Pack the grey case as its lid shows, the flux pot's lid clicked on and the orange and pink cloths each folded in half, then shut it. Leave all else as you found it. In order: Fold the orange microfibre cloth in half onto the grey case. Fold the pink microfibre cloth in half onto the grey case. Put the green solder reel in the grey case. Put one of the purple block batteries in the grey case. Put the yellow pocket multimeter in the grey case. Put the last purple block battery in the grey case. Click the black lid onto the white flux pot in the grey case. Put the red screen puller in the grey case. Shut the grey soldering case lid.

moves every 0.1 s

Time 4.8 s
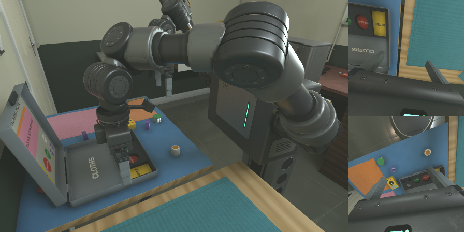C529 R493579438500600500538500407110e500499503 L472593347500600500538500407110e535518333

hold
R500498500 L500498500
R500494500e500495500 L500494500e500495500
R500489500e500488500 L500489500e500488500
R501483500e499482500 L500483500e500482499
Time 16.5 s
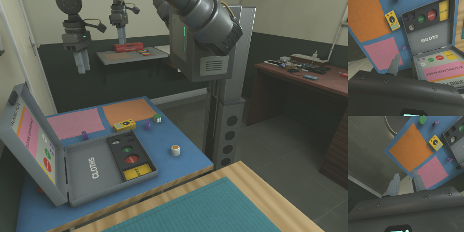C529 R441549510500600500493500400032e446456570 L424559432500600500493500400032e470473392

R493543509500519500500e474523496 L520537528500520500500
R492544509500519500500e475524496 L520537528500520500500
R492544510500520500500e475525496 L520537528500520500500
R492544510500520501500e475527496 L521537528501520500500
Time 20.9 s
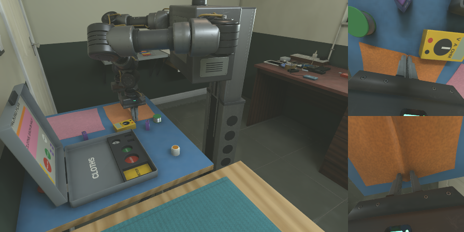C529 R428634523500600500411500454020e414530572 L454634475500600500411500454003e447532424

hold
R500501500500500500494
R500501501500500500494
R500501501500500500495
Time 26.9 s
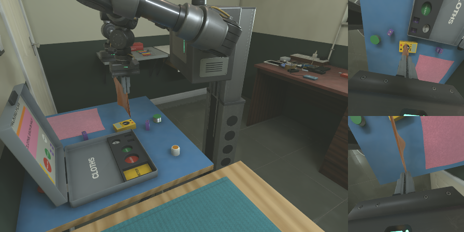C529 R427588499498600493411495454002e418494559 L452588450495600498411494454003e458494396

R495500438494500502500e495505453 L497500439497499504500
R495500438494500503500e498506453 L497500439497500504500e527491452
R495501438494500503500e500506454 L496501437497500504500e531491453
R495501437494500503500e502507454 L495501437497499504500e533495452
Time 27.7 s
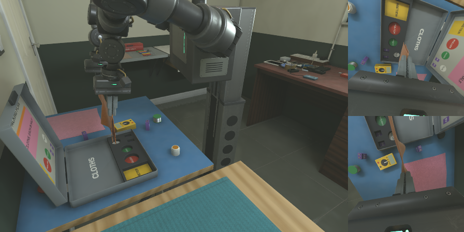C529 R424588454493598479412484456002e420499523 L450588405485599493413483454003e483494358

R494500439494501503500 L496500438497499504500e543512460
R493500439494501503500 L496500439497500504500e543514464
R492500439494501503500 L495500439497500505500e542512470
R488501442492501506500 L489501441496499507500
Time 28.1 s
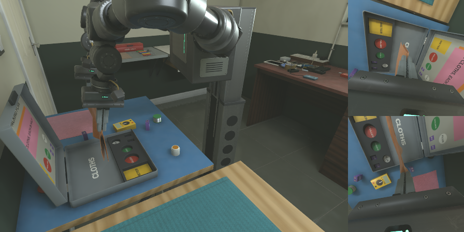C529 R422588428490595471412478458002e426502506 L448589379480597490414477454003e500499344

R481502446491502509500 L483503446494499510500
R471507459491503512500 L473507459493500513500
R463514472493504513500 L466513472492500513500
R462523482495503510500 L464522481494500509500
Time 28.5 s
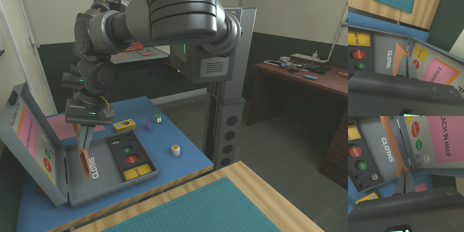C529 R414590410477590462414463464002e431508495 L440591361466592482419462456003e508506339

R469530488 L470530488
R483537495 L485537495
R498540501 L500539502
R512538508 L514537509
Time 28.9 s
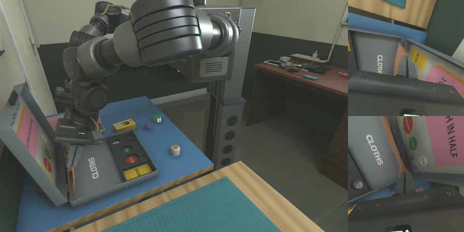C529 R407603406474588461415459466002e432519491 L433604358464591480420458457003e503514339

R521535514 L522533513
R525532516 L526532516
R525531516e491524510 L526531516
R524531514e493526509 L526531515
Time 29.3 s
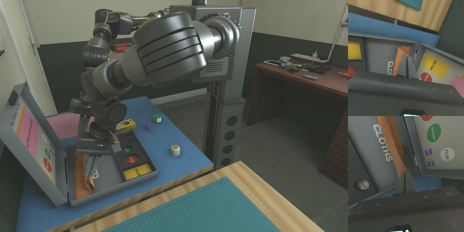C529 R415614411473588460416459466002e429526494 L440615362463591479420458458003e504522338

R523531513 L525530514
R522529513 L524529514
R522527513 L523527514e506527497
R519522511 L520523512e508527496
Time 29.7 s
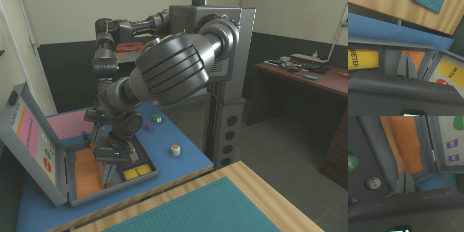C529 R425627416473588460415459466002e428535496 L451628367463591479420458458003e505530337

R513516508 L515517509
R507509505 L508510506
R502504503
hold
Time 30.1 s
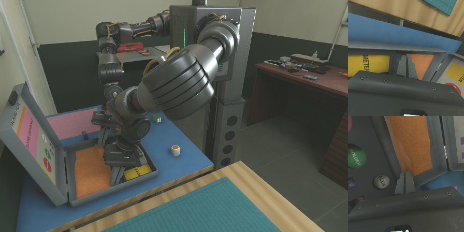C529 R429631418473588460415459466002e429538496 L455632369463591479420458458003e507535337

hold
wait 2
R499500501500500500514 L499500502501500500513
hold
hold
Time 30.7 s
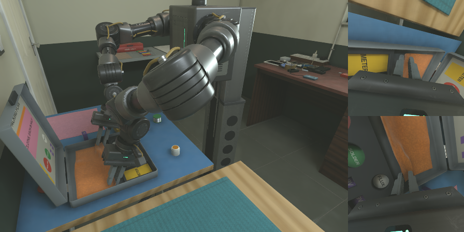C529 R428631418473588460415459466016e428538496 L454632369463590480420457457015e507535337

hold
R502497501 L504499504
R505491503 L507493505
R510480505501500498500 L511482508502500498500
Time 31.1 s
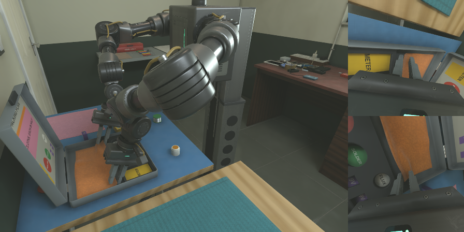C529 R429629419473588460415459466016e428537496 L456630370463591480420458457016e507534336

R515469508502499496500 L514468510503500496500
R516460512505498492516 L515459515505500491516
R513456519507496488500 L512455520507500486500e486460507
R500464526509497487500 L499464528507500486500e469464517
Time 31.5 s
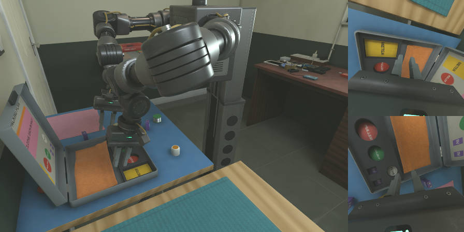C529 R435616423482592465413469462029e426526499 L460617374472595486416469455018e506524337

R480480535508498490500 L479479536505500489500
R464495541507499494500 L463494542503500492500
R455502544507499497500 L455501544502500494500
R455503544507499498500 L456503544502500496500
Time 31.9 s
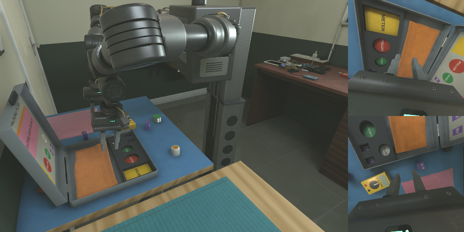C529 R423611437492596474412481457032e420520511 L449612389483598491413481454032e487517348

R457503542506499498500 L458503542502500497500
R457502542506500498500 L457502542502500497500e457501542
R457503542506500498500 L457502542502501496500e460499545
R456503543506500498500 L455502543502501496500
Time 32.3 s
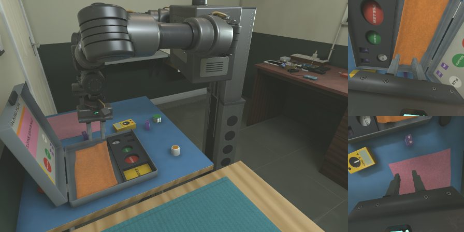C529 R404613455495598482412487455032e416519522 L430613406489599494412488454032e470518364

R456504543506500498500 L456502542502501497500
R457502542506500498500 L456502542502500497500
R457503542506500499500 L457502542502500497500
R457503542506500499500 L457503543502500497500
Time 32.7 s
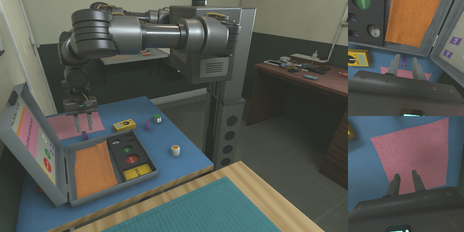C529 R387614471497599490411493454032e414519528 L413614422494600497412494454032e457520383

R457503542506500498500 L456502542502501497500
R456503543506500498500 L456503542502501497500
R456504542506500498500 L456505541502500496500e482510579
R466507533505500499500 L465507533e490511571
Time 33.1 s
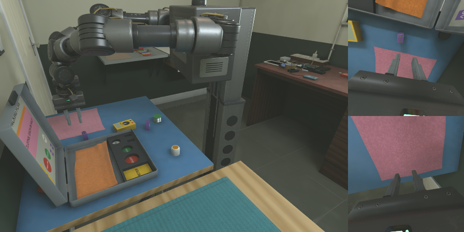C529 R372615485500600497411498454032e414521528 L398616436499600500411499454032e448524408

R480510520 L478508521501500499500
R493511508 L491509508
L497505500
R500502499 L500502498500500501500
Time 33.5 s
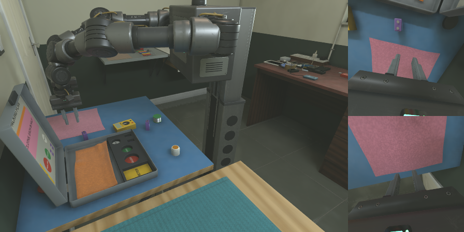C529 R367619490500600499411500454032e414524525 L392619442501600501411501454032e447528422

hold
L500500500
hold
L500500500
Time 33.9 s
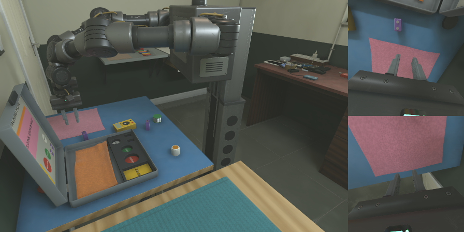C529 R367619491500600499411500454032e414525525 L392619442500600500411500454032e447528421

hold
hold
hold
R500499499 L501500500
hold
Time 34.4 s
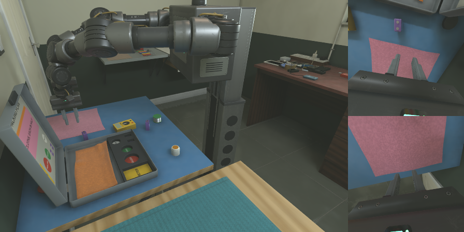C529 R367619490500600499411500454032e414525525 L392619442500600500411500454032e447528421

L500500499
R501500500 L500500499
hold
R500501501 L500501501
